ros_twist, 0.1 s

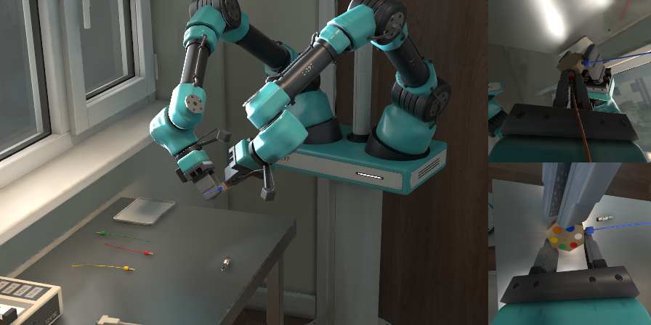R 712 -9 897, -1 64 -77, 86 39 32, 44. L 690 34 942, 1 -76 -65, 79 -40 47, 8. Camera 2128 1088 1611, -77 -55 -34, -57 82 -2

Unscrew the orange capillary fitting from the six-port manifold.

right_twist: {linear: {x: 0.000, y: 0.000, z: 0.000}, angular: {x: 0.00, y: 0.00, z: 0.00}}
right_gripper: {position: 0.034}
left_twist: {linear: {x: 0.026, y: -0.005, z: 0.006}, angular: {x: -0.01, y: 1.48, z: 1.25}}
left_gripper: {position: 0.000}
